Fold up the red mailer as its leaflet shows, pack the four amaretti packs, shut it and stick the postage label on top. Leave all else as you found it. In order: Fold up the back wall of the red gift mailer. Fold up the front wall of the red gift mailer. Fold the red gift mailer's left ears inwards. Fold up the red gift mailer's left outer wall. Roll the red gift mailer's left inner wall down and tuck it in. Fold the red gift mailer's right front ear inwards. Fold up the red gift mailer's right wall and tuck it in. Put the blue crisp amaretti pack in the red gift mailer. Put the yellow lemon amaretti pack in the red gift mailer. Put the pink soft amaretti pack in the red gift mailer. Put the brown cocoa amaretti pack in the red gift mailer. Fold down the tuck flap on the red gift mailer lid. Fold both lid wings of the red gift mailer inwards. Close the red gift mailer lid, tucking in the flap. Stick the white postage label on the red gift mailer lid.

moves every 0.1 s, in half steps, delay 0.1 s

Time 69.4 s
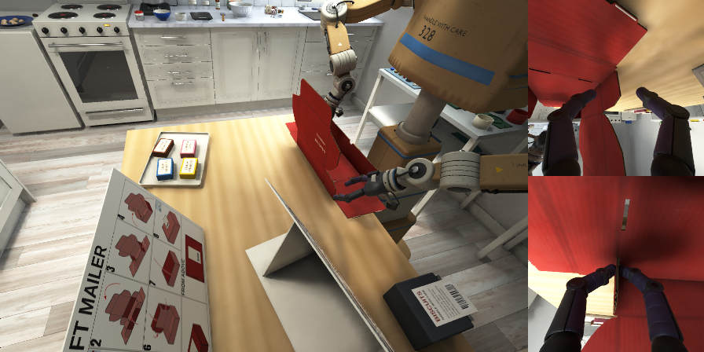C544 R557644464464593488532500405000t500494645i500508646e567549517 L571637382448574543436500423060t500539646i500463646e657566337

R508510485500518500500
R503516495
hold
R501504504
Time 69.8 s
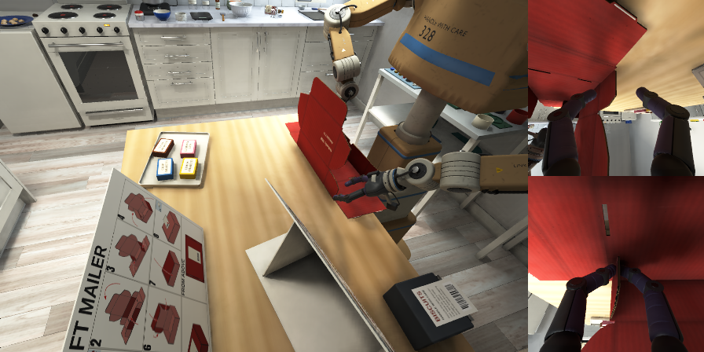C544 R558646461463592492522500402000t500494645i500508646e570551511 L571637382448574543436500423060t500539646i500463646e657566337

hold
hold
L492508527
R501506504 L486518555500502500500
L489522562
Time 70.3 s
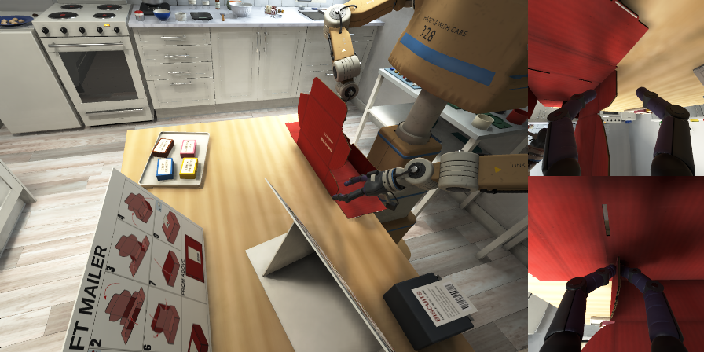C544 R558646461463592492522500402000t500494645i500508646e570551511 L570638384448574543436500423060t500539646i500463646e656567338

L500520557
L524512541499488496500
L541504530501476492500
L543500528501470492500
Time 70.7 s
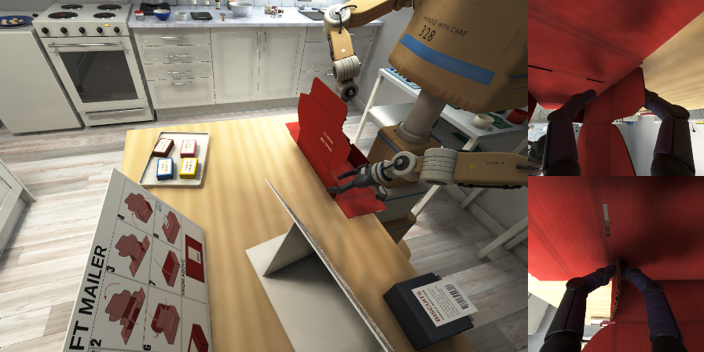C544 R558646461463592491522500402000t500494644i500508645e570551511 L570642396448575542438501421060t500539646i500463646e654572343

L531498532501468492500
L522500537502466490500
L516500540502466490500t500498499e498522529
L510500541502466490500e491524534
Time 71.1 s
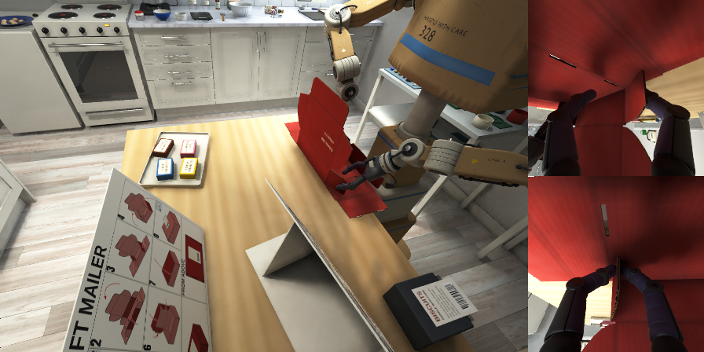C544 R558646461463592492522500402000t500494644i500508645e570551511 L577643402445578530459506409061t500540646i500462646e660577346

R500506502 L504500542502466490500
L498500543502466490500t500498500
L490498542502466490500t500498500
L483498547506466489500
